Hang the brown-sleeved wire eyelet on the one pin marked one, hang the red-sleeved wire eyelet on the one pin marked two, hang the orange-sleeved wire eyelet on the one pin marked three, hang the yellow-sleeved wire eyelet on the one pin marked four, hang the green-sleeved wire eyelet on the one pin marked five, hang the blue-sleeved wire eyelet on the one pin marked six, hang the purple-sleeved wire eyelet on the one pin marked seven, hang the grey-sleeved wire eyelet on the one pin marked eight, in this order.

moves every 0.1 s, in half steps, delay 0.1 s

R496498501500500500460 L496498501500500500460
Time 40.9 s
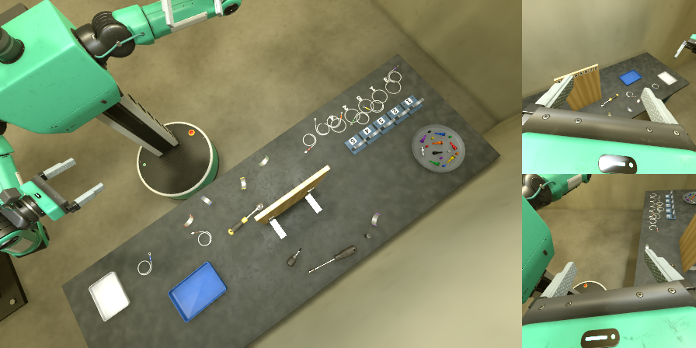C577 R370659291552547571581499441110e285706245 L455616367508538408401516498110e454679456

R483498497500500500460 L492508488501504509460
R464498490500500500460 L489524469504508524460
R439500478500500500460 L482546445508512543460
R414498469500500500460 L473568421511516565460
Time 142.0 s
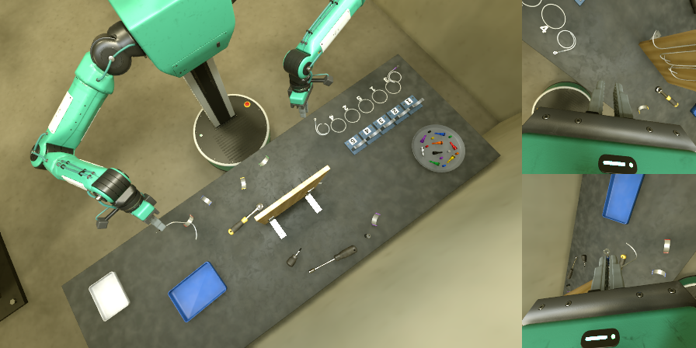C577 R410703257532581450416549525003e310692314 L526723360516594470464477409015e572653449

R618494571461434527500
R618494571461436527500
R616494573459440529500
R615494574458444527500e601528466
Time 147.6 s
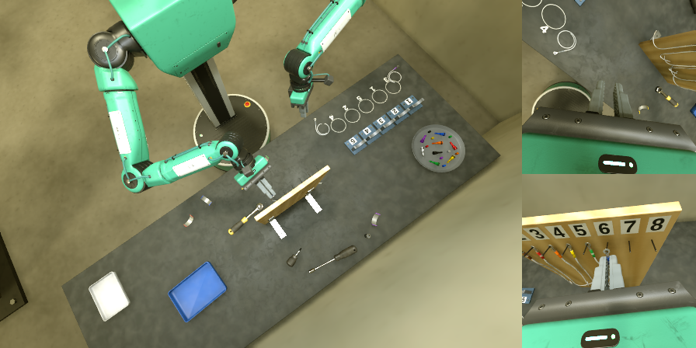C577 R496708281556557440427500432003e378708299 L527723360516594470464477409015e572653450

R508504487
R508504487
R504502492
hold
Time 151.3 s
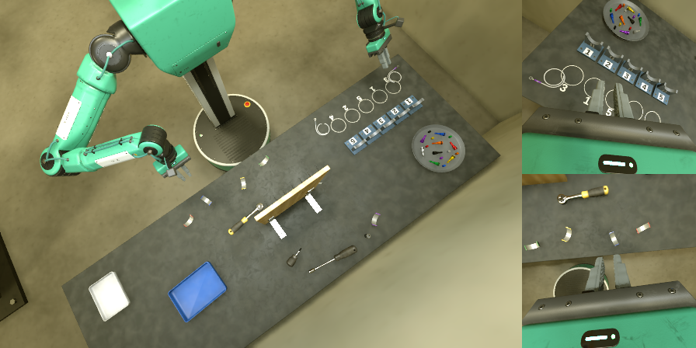C577 R416724302515594469424492436015e316694310 L620746426554570454443491419015e554652518

L607534594548448479500
L600542591532428490500
L581554578509416503500
L559564561492412513500e520602445
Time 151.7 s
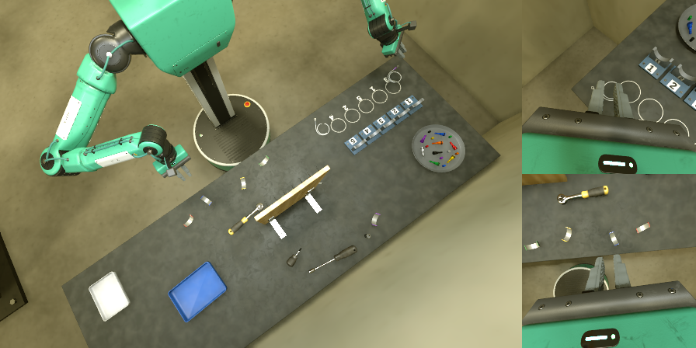C577 R415724302515594469424492436015e316694310 L642754445570571500478522405015e558665513

L538568544478414520500e518590439
R496498501 L522568528471418525500
L509572520466422528500
L502574510466430528500
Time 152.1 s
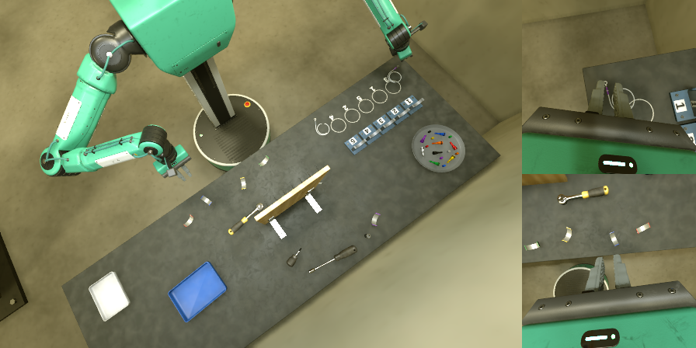C577 R416724302515594469424492436015e316693310 L650769454549584525534508406015e561684502

L498574504475450520500
L497572500486472512500
L498558501493488505500
L498540501
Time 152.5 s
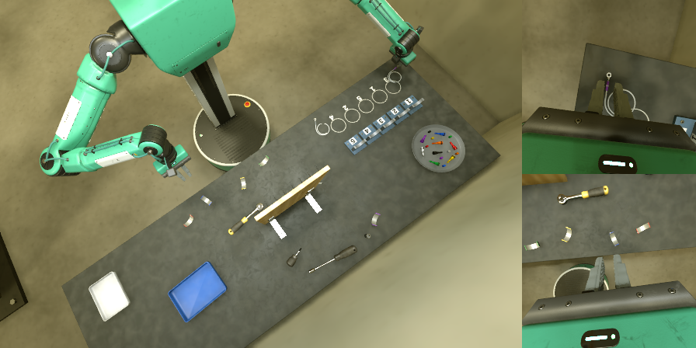C577 R416724302515594469424492436015e316693310 L650785455529593523561500421015e562697490

L498516501
hold
L498496501
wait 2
L498500501
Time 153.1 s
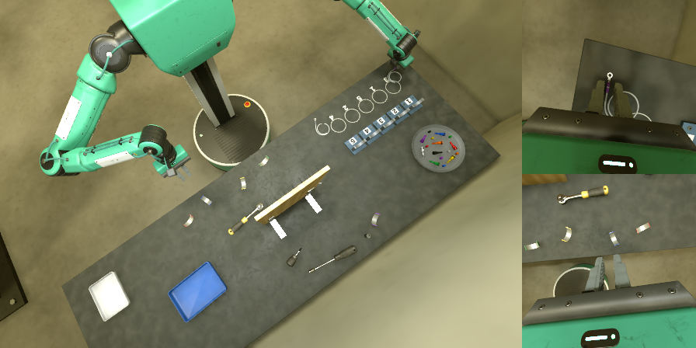C577 R415724302515594469424492436015e316693310 L650789455529593523562500421015e561700488

L500504503
L500506503
L500506503
L500506503502498499500
